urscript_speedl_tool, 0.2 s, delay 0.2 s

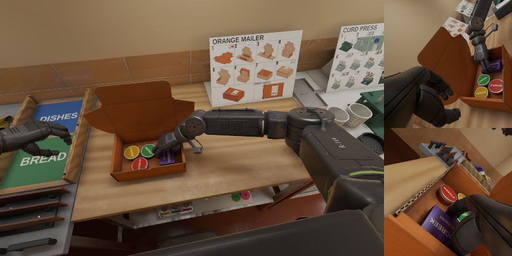R -95 594 303, -12 99 -2, -98 -13 -16, 50, tips 12 8 105, 20 71 105, 5 71 105, -9 36 47, -19 36 43. L -339 389 221, 12 98 17, -60 21 -77, 24, tips 13 -22 104, 17 -58 105, 4 -58 105, -11 -58 102, -23 -60 92. Base. Head -10 54. Camera 623, 0 81 59, 100 0 0

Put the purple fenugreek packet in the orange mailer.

speedl(in_tool([0.000, 0.000, 0.000, 0.00, 0.00, 0.00]), a=5) # right
rq_move(78) # right
set_thumb([0.000, -0.009, 0.001]) # right
set_index([0.001, 0.009, 0.000]) # right
set_middle([0.000, 0.009, 0.001]) # right
set_ring([0.000, 0.000, 0.000]) # right
set_little([0.000, 0.000, 0.000]) # right
speedl(in_tool([0.000, 0.000, 0.000, 0.00, 0.00, 0.00]), a=5) # left
rq_move(180) # left
set_thumb([0.000, 0.000, 0.000]) # left
set_index([0.000, 0.000, 0.000]) # left
set_middle([0.000, 0.000, 0.000]) # left
set_ring([0.000, 0.000, 0.000]) # left
set_little([0.000, 0.000, 0.000]) # left
set_base([0.000, 0.000, 0.00])
set_head([0.00, 0.00])
